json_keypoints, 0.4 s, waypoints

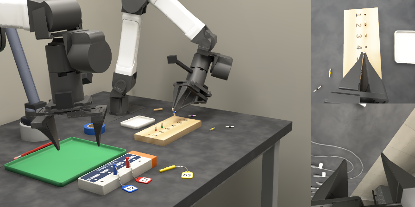R 444 -286 156, 10 -3 -99, 80 60 7, 75. L 304 264 65, 4 -63 -78, -96 18 -20, 4. Camera 1117 -959 495, -56 78 -27, 81 58 -3
{"right": {"points": [431.7, -282.2, 274.9, 406.2, -313.9, 152.5, 482.1, -257.2, 158.8]}, "left": {"points": [299.2, 339.7, 158.1, 292.8, 266.3, 62.6, 315.6, 262.0, 67.3]}}

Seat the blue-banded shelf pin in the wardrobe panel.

{"right": {"points": [432.0, -282.2, 275.0, 406.2, -314.0, 152.5, 482.1, -257.2, 158.7]}, "left": {"points": [300.4, 341.3, 143.2, 291.7, 260.7, 54.2, 311.6, 259.2, 55.9]}}
